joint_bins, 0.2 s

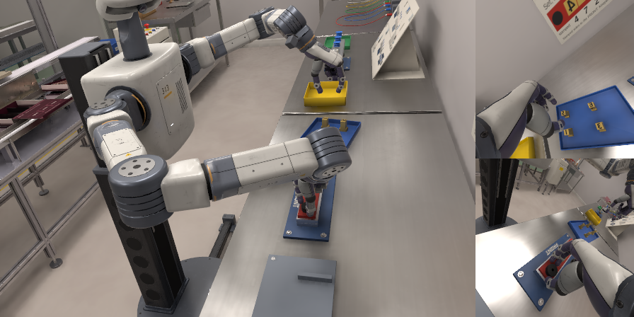R joints 92 52 -93 83 129 -83 -84, 523 -240 57, -1 2 -100, -37 93 2, 31, tips 15 24 124, 24 71 126, 6 70 126, -10 40 66, -21 39 60. L joints 101 50 -84 116 69 -85 66, 541 177 161, 0 1 -100, -100 0 0, 22, tips 15 -21 124, 15 -73 125, 6 -43 74, -10 -40 66, -21 -39 60. Torso joints 653. Base. Camera 639 -942 612, -30 81 -51, 95 27 -14

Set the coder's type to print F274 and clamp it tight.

134 103 118 103 129 83 59 84 128 128 128 128 128 128 128 128 128 128 128 128 128 128 128 129 128 129 128 129 127 128 58 128 128 128 128 128 128 128 128 128 128 128 128 128 128 128 126 128 128 128
